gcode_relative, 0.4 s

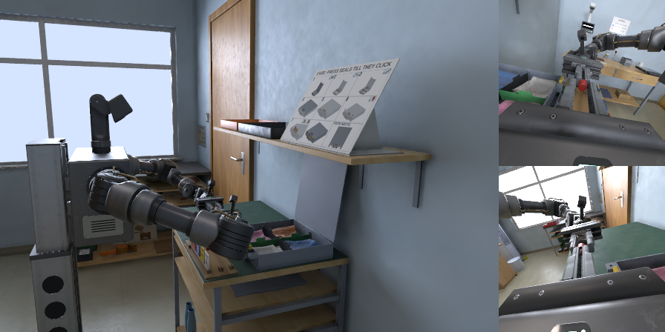R 473 8 950, 0 100 0, 100 0 0, 5. L 473 35 949, 1 -100 0, -100 -1 0, 23. Base. Camera 70 -1346 1381, 36 92 -17, 93 -37 1

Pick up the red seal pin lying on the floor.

T1 G91 G1 X0.0 Y0.0 Z0.0 A0.0 B0.0 C0.0 S5.3
T2 G91 G1 X0.2 Y-0.5 Z1.0 A0.0 B0.0 C0.0 S17.1
